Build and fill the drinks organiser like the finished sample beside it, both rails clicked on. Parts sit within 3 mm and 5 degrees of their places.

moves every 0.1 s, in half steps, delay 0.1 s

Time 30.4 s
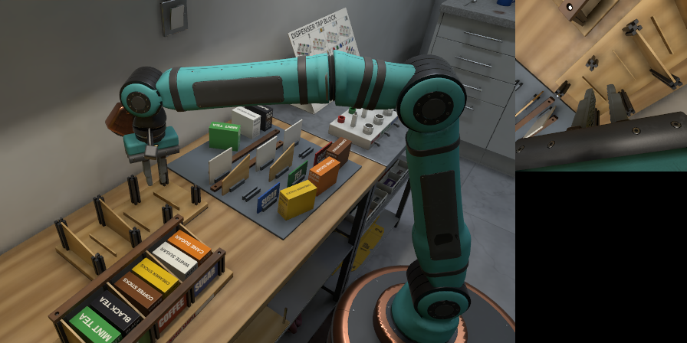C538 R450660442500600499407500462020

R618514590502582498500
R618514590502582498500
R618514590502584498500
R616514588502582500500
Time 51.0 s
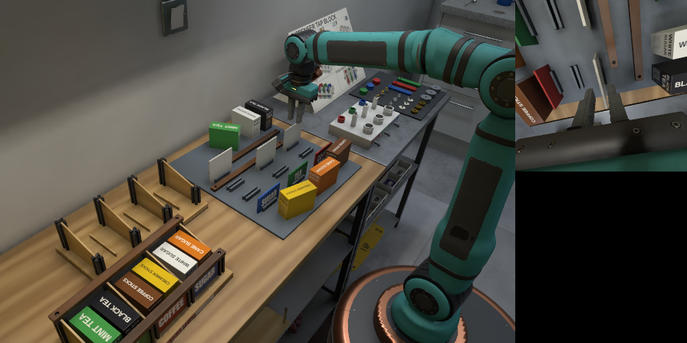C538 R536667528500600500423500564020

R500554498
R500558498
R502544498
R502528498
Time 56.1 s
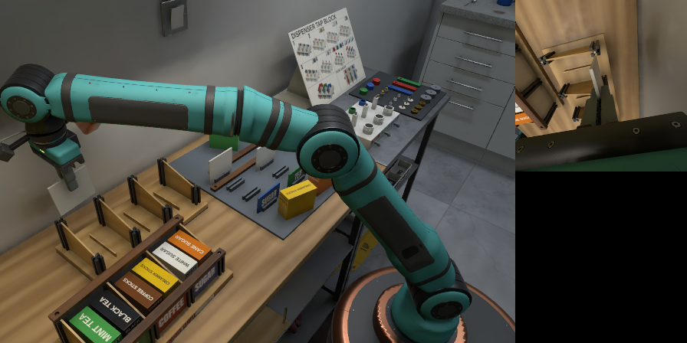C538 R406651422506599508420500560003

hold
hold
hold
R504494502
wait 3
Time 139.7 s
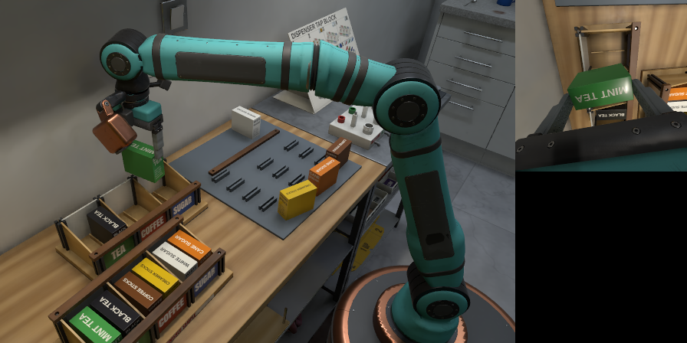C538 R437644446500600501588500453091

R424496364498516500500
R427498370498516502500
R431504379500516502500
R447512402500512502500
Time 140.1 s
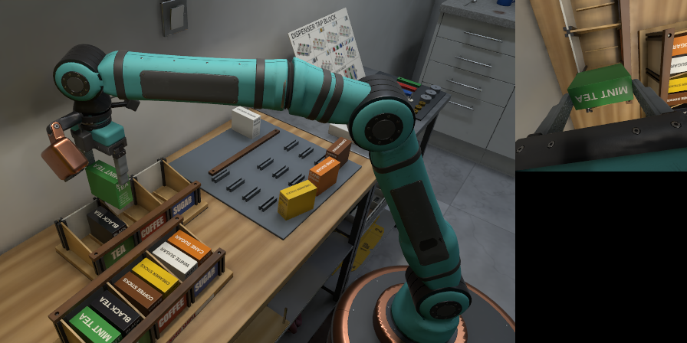C538 R423644423501600500584500445091

R464518429500508500500
R481514462
hold
hold
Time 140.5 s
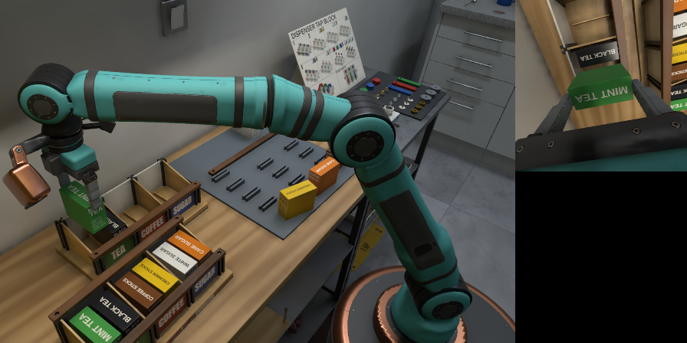C538 R415646409501600501580500440091

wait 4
R504496502
hold
R504496502
hold
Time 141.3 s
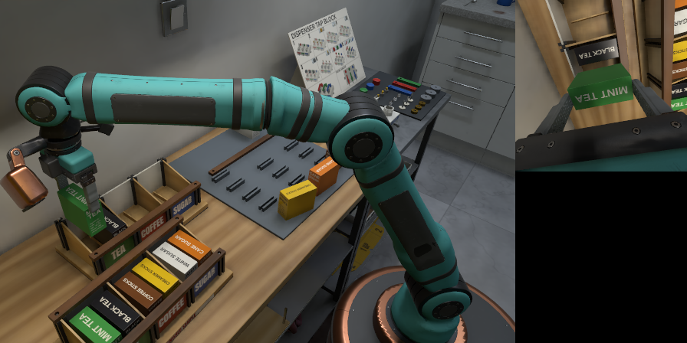C538 R415647408500600500580500440091

hold
R504514502
R504534502
R504556502
R502570500
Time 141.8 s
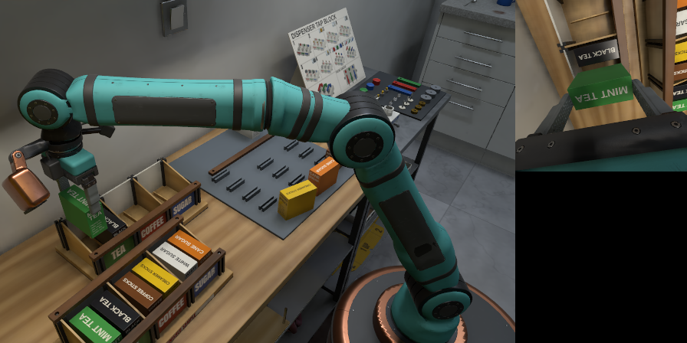C538 R415648409500600500580500440091

R502580500
R502582500
R502572500
R504556500
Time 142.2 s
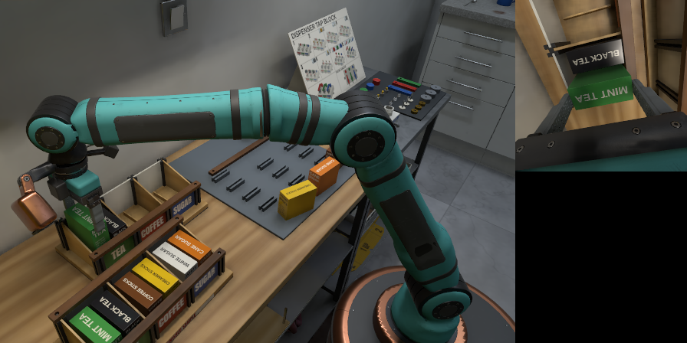C538 R415663409501600501580500440091

R504538500
R504522500
R502510500
hold
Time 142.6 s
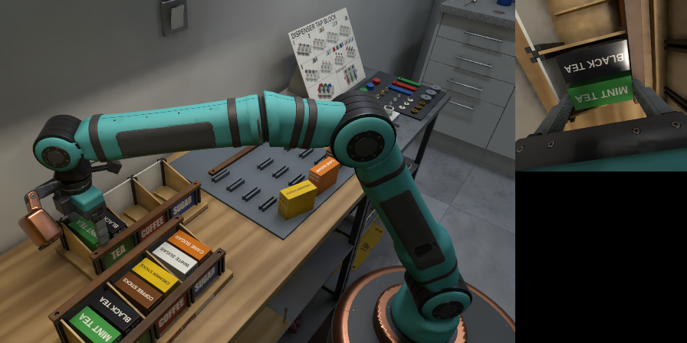C538 R415671409501600501580500440091

hold
R502498500500500500503
hold
hold
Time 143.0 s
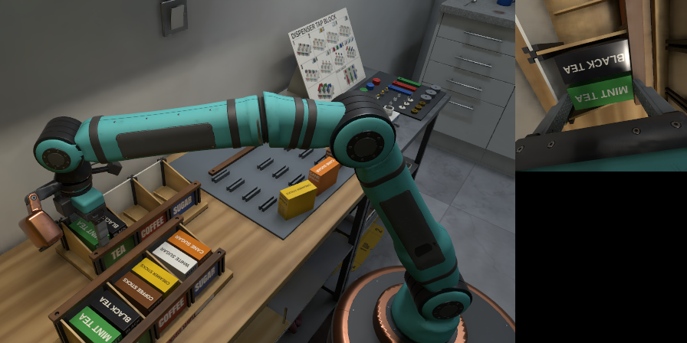C538 R415672409501600501580500440094

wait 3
R504468502
R514440505500498500500
R548420518500490502500
R585424533500480500500
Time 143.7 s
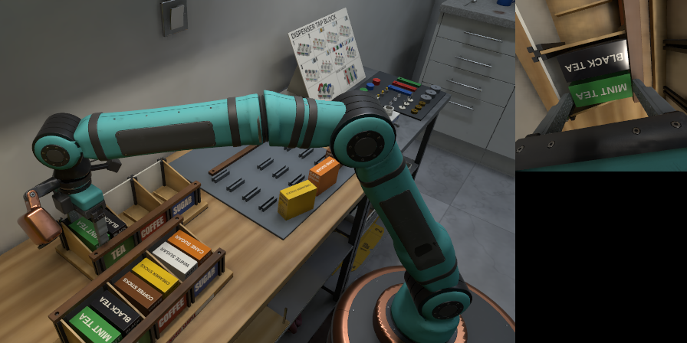C538 R416669409501600501580500440094

R620446546500468500500
R641474552500460500510
R651496555500456500500
R653504557500456500500
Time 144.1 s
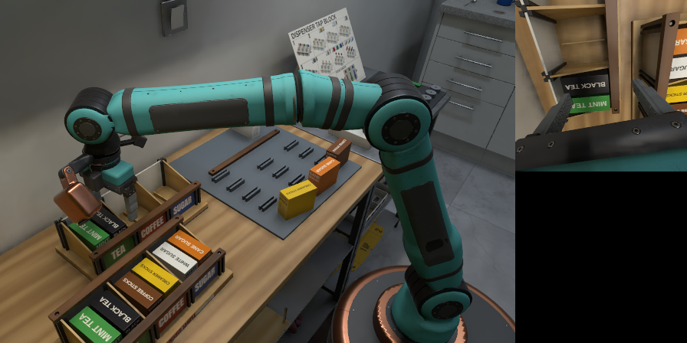C538 R433659415500600501589500454100

R653508557500456500500
R653508557500454498500
R655508557500454498500
R655508557500454498500
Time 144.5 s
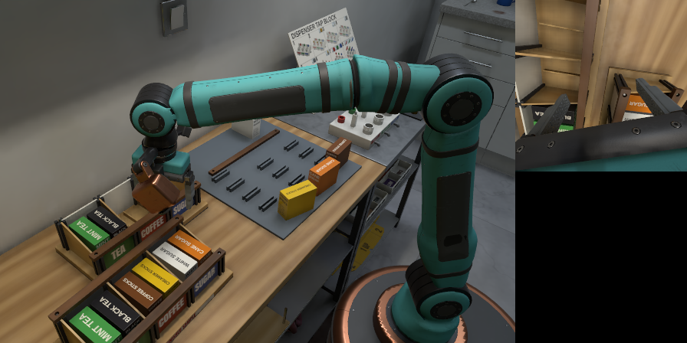C538 R459661425499600500598501479104

R655508557500456498500
R653508557500456500500
R653508557500456500500
R653508557500454498500
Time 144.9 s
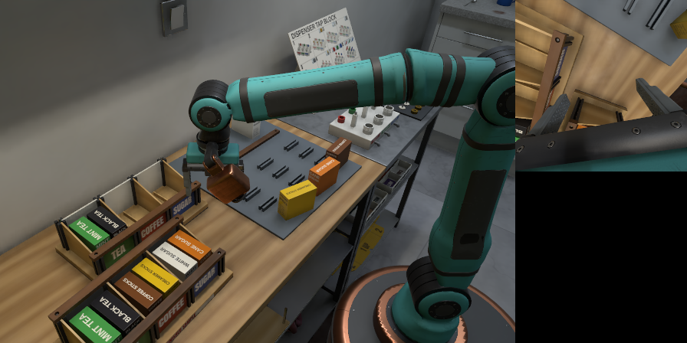C538 R485663435500600500600500506104

R653510557500454498500
R651510557500454498500
R649508555500456500500
R641508552502460500500
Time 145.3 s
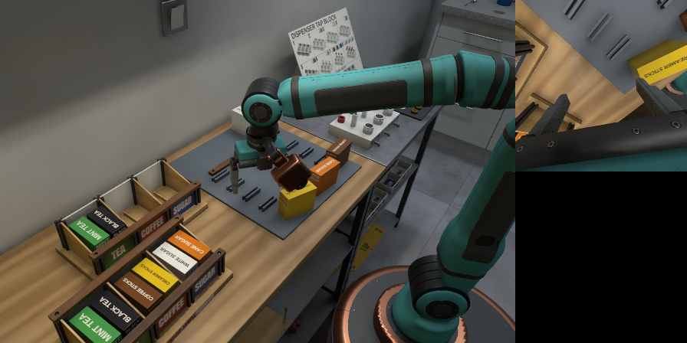C538 R511665444500600499594501533104

R616506542502468500500
R587504533502478498500
R550500520502488498500
R523498510
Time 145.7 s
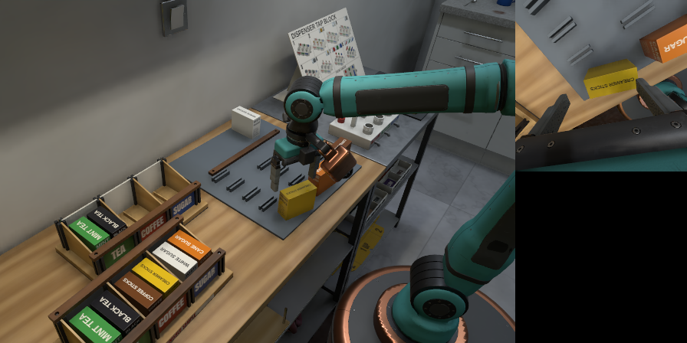C538 R531666452499600499585501552104

hold
hold
hold
hold
hold
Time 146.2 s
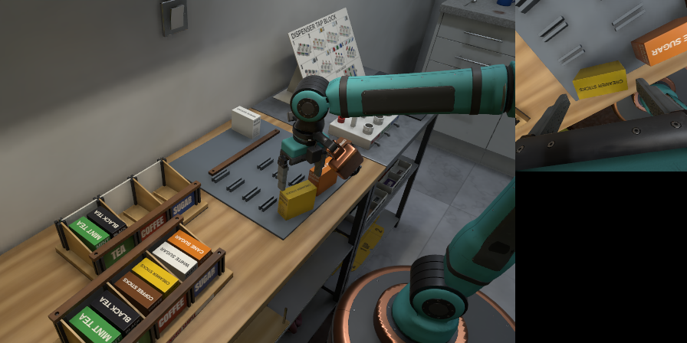C538 R534666453500600500584500554104

hold
R500498498
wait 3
R502526500
R502550500
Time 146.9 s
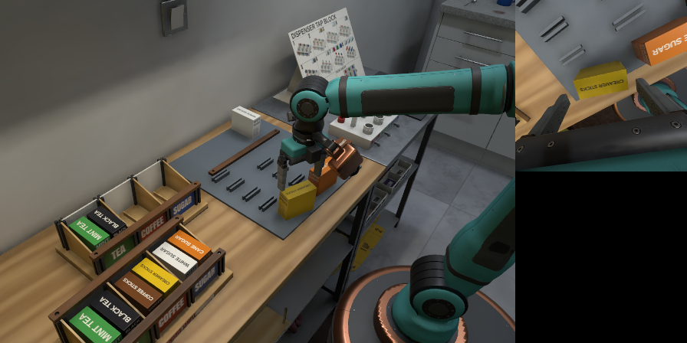C538 R534666453500600500584500554104

R502552500
R504534500
hold
hold
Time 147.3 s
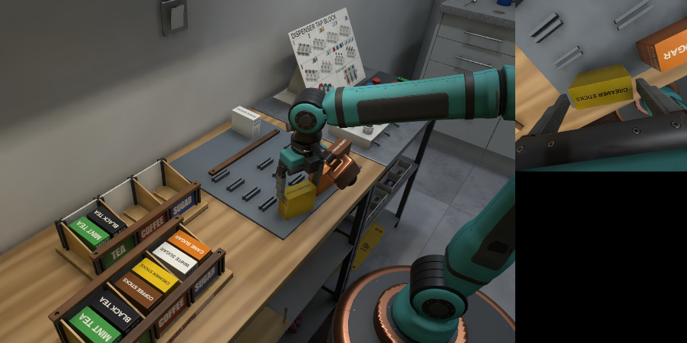C538 R534674453500600500584500554104

hold
R500498498500500500497
hold
R500498498500500500497
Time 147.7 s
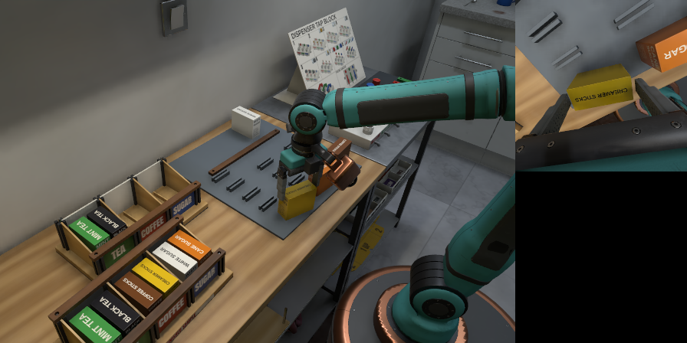C538 R534675453500600500584500554101

R502498500
R502498500500500500497
hold
R502498500500500500497
